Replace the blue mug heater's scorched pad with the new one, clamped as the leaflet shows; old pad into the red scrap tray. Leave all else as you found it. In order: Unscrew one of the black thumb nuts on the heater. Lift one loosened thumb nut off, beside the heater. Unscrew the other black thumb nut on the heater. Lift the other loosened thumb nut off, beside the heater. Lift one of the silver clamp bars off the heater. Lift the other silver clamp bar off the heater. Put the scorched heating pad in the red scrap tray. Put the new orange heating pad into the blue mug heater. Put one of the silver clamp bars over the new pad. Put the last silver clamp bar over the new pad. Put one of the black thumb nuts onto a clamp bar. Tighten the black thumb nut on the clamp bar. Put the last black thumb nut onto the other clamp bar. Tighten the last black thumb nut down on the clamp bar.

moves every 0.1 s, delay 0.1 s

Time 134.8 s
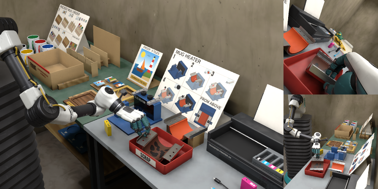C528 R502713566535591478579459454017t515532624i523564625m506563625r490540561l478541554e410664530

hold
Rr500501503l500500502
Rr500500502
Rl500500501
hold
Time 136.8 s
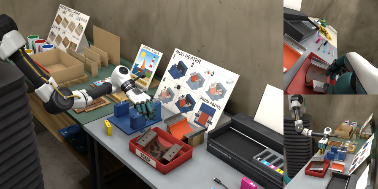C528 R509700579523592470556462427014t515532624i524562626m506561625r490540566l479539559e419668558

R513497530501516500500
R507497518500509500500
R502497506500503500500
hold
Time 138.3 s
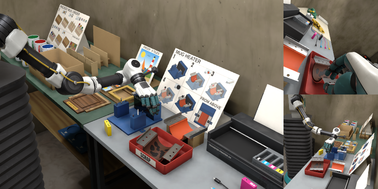C528 R513700589517593467542463417014t515532624i524562626m506561625r490540566l479539559e425662584

B498491508
B497482515
B496473523
B495466529
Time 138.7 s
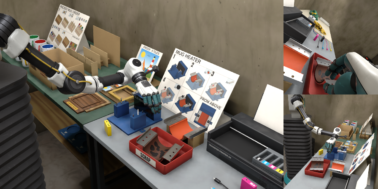C528 R516700591518593467545462419014t515532624i524562626m506561625r490540566l479539559e428662583

B494462532
B494460534
B494461534
B495464531
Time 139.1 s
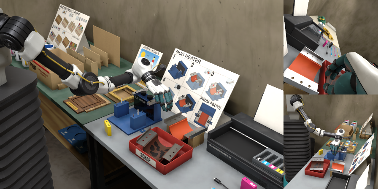C528 R529700598521593469553463423014t515532624i524562626m506561625r490540566l479539559e440662582

B496470525
B497479519
B498488511
hold
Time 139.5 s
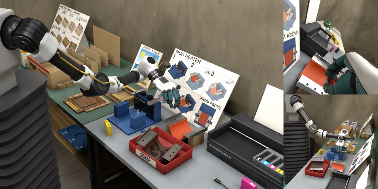C528 R537701604523593471558463427014t515532624i524562626m506561625r490540566l479539559e450662582

hold
hold
hold
hold
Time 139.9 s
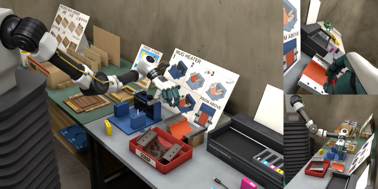C528 R536700605523593471558463428014t515532624i524562626m506561625r490540566l479539559e451662582

hold
hold
hold
hold
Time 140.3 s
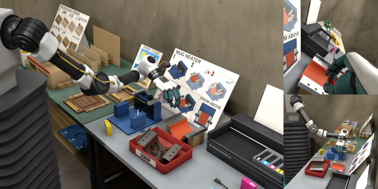C528 R537700604523593471558463427014t515532624i524562626m506561625r490540566l479539559e451662582

hold
hold
R499506499
R498514499
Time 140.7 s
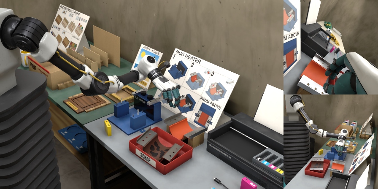C528 R537700604523593471558463428014t515532624i524562626m506561625r490540566l479539559e451662582

R497519500
R498516500
R498509500
R498502499
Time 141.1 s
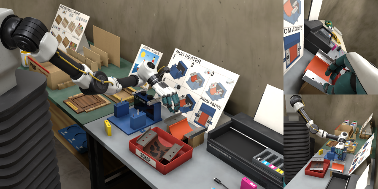C528 R537708604523593471558463428014t515532624i524562626m506561625r490540566l479539559e450662584

hold
R499498499
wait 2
R498504500
R498509500
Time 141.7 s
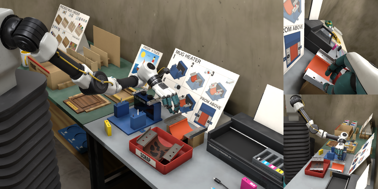C528 R537708604523593471558463428014t515532624i524562626m506561625r490540566l479539559e450662584

R498512500
R499510500
R499509499
R498508499
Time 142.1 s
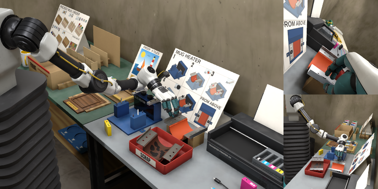C528 R536714605523593471558463428014t515532624i524562626m506561625r490540566l479539559e449662586

R498504499
hold
hold
Rt500505500i500494500m500496500
hold
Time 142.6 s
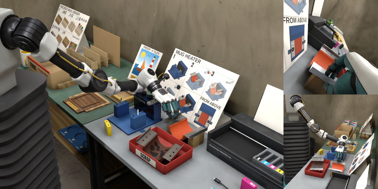C528 R536716604523593471558463428014t515532624i524562626m506561625r490540566l479539559e449662587

Ri500493499m500496500
Rt500504500i500493499m500496500
Rt500504500m500496500
Rt500504500i499500500m500495500
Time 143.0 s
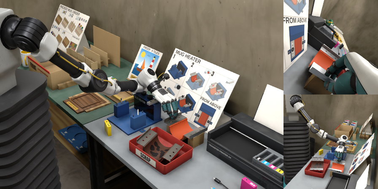C528 R536716604523593471558463428002t515538625i524554626m506556625r490540566l479539559e449662587

Rt500499500m500495500
Rt502521491i497488495m499491495r500500499l500500499
Rt506540476i495477489m498482488r500500497l501500497
Rt509552460i492470483m498475480
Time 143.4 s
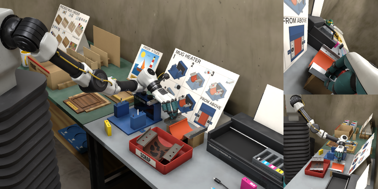C528 R536716604523593471558463428000t515540624i524553625m506553625r490540565l478539559e449662587

Rt509550462m498475482r500500497
Rm497475482r500500497l501500498
Rt509548463l501500498
Rr500500497l500500498
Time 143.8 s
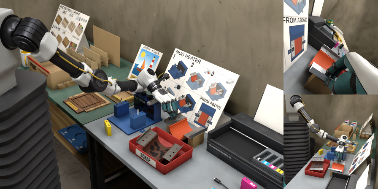C528 R536716604523593471558463427000t515542623i524553626m506553625r490540561l479539556e449662587

R499497499r500500497l500500498
hold
Rr500501498l500501498
R499498499
hold
R499497499r499501499l500501499
R499496499
R499494499
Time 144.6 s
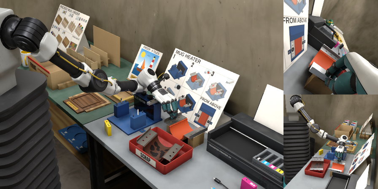C528 R536716604523593471558463427000t515542623i524553626m506553625r490541557l479540552e449661587

R498489499497500498500r500501499l500501499
R498483500495500496500
R497477501494500494500
R497471501493500494500
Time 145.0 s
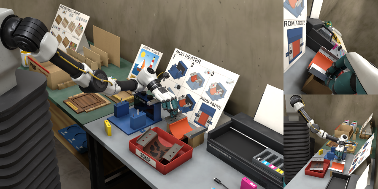C528 R537713604525591468557459429000t515542623i524553626m506553625r490542556l478542551e449662587

R497465500493500495500t508547464m498474480r500501499
R496460502495500496500
R492455506497500497500
R486455511
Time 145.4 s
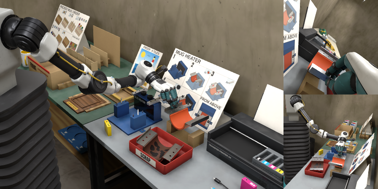C528 R536700605531587461554450432000t515542623i524553626m506554625r490543556l478542551e449663585

R474465517499496499500
R462480522499492500500
R454492524499489500500
R455495523499490499500
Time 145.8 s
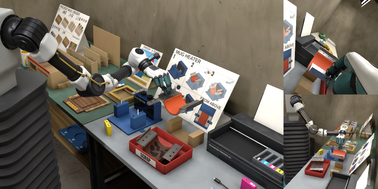C528 R527687611534586462558449436000t515542623i524553626m506554625r490543555l478542551e445666584

R462497519499491499500
R471497515500493499500
R483499508500496500500
hold
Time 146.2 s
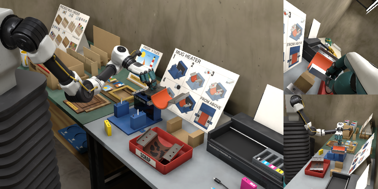C528 R512686620539586467565449444000t515542623i524553626m506554625r490543555l478542551e434672584

hold
Rt508547465m498473480
hold
R498497500 B501504496
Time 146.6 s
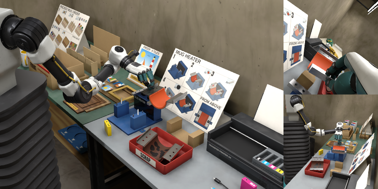C528 R511686621539586467566449445000t515542623i524553626m506554625r490543555l478542551e433673584

R498497500499500499500 B503515486
B506531472
B510544461
B512551454
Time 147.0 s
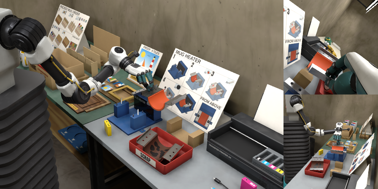C528 R508687617537586465564449442000t515542623i524553626m506554625r490543555l478542551e427673585

B512551453
B510545459
B507533470
B504516485
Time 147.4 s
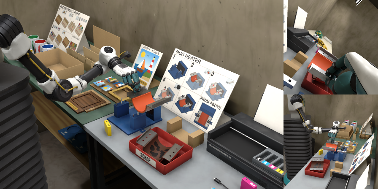C528 R493686611533586460555448434000t515542623i524553626m506554625r490543555l478542551e411673588

hold
hold
R500498498500500499500t508546466i491470482m498473479
hold
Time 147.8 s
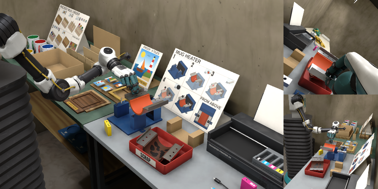C528 R493687609531586460554449433000t515542623i524553626m506554625r490543555l478542551e409673588

hold
hold
hold
hold
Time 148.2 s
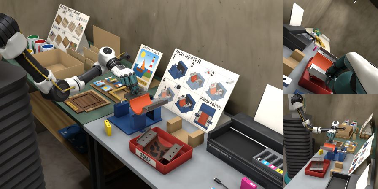C528 R492686610532586460553449433000t515542623i524553626m506553625r490543555l478542551e408673589

hold
hold
R490497511
R481498523501500500500
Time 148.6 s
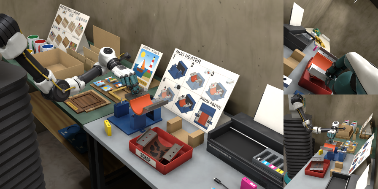C528 R492686609532586460553449433000t515542623i524553626m506553625r490543555l478542551e409673589

R473498534502501500500
R470498538
R469500540501501500500
R470503539502500500500
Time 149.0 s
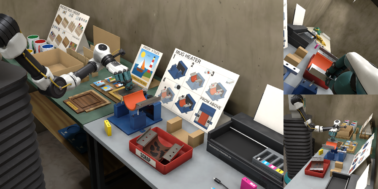C528 R483686621531587461553450431000t515542623i524553626m506553625r490543555l478542551e402672598

R475514532502500500500
R482524523
R491527512
R497523505
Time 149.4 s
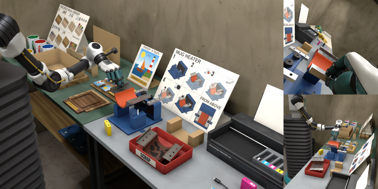C528 R473692635531588463553452430000t515542623i524553626m506553625r490543555l478542551e395670608

R499518500
R499513500
R498507500
Rt508546467m498472478
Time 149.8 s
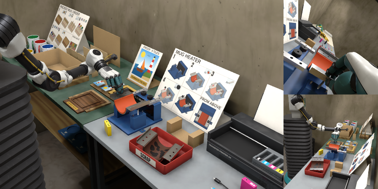C528 R473701636531588463553452430000t515542623i524553626m506553625r490543555l478542551e395670609

hold
hold
R499500499500501500500
R499502499
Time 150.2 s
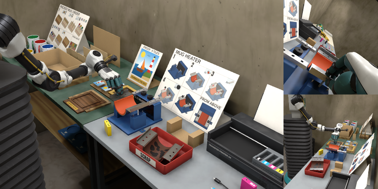C528 R473702636531588464553453430000t515542623i524553626m506553625r490543555l478542551e395670609

R499503499500500499500
R499504500
R499505500
R499505500
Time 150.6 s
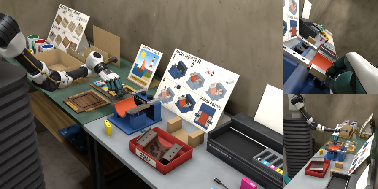C528 R473705636531588464553453429000t515542623i524553626m506553625r490543555l478542551e395670609

hold
hold
hold
R498500500
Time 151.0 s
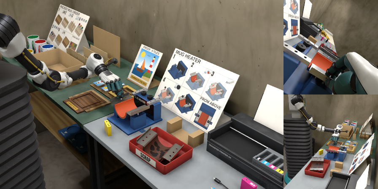C528 R473706636531588464553453429000t515542623i524553626m506553625r490543555l478542551e395670609

R498504500500500500500
R498506500
R499506500t508545468
R499506500
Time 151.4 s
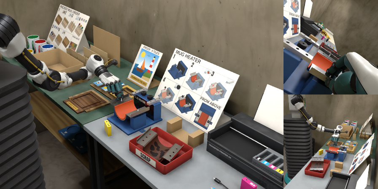C528 R473709636530588464553453429000t515542623i524553626m506553625r490543555l478542551e395669609

R499506500
R499503500
R499500500
hold
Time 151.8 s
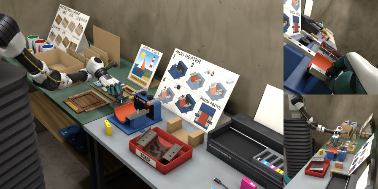C528 R473712636530588464553453429000t515542623i524553626m506553625r490543555l478542551e396669609

R499498500
hold
R499498500500500500500t503526488i495484493m499484490
Rt500499500i500499500m500499500
Rt500498500i501502500m500502500
Rt501496500i505503500m500504500
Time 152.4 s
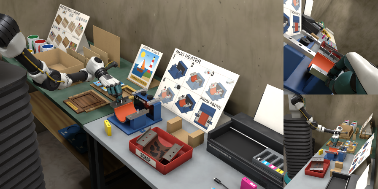C528 R473712636530589465553454429000t514541623i518554626m506554625r490543555l478542551e396669609

Rt500494500i502508499m500507499r500499502l500499501
Rt500493501i501508499m500507500r500498506l501497503
Ri501505500m501507500r500499504l500499504
Rt500498500r500499503l500499503
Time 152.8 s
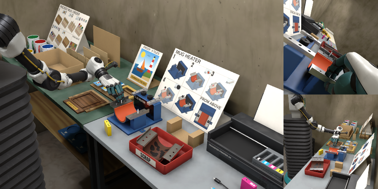C528 R473712636530588464553453429011t515534624i524560625m506560625r490541558l478541552e396669609

Ri500499500r500499505l501500505
hold
Rr500500504l501499504
R499499500m500500501r500500502l500500502
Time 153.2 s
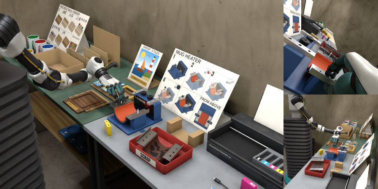C528 R473712636530588464553453429015t515532624i524562625m506564625r490540564l479539558e396669609

hold
R499497500500499500500t500492500i499508500m500507500
R499491500500493502500t500480501i501523500m500522499
R499484499501486505500t500469500i501534499m500537497
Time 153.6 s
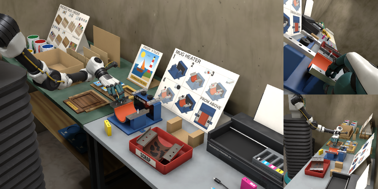C528 R473711636530589465554454430022t515529624i524565625m506567625r490540566l479539559e395669609

R499480498501482506500t500464499i499539498m500546495
R498479498500481506500t500473498i499525498m500526499
R499480498500481506500i499511499m500508501
R500481499500482506500m500495503
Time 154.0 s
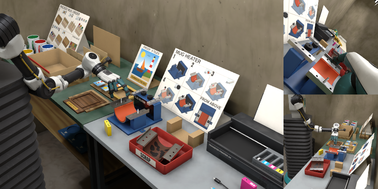C528 R473704636530591473573460445096t515491624i524607624m506612623r490540566l479539559e390675601

R502483500500482506500i500499501
R504485502500482506500
R507489503501482506500
R510491504501481506500
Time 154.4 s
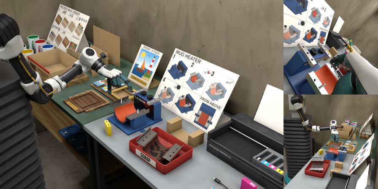C528 R475698637528594481588467466096t515488623i524606624m506606625r490540566l479539559e389678595

R512495505500481506500
R514496506500482506500
R515498507501482506500
R516498507501482506500
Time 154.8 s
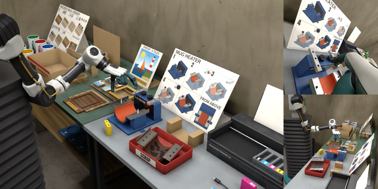C528 R480697639523597488597476490096t515488623i524606624m506606625r490540566l479539559e393678590

R516498507501481506500
R516497508501481506500
R516498508501482506500
R516498507501482506500
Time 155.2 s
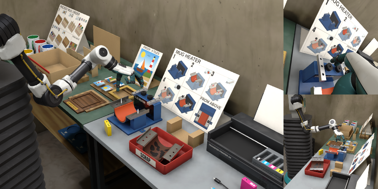C528 R487697642517598494597484516096t515488623i524606624m506606625r490540566l479539559e401677585

R516498507501482506500
R516498507501482506500
R516498507500481506500
R516499507500481506500
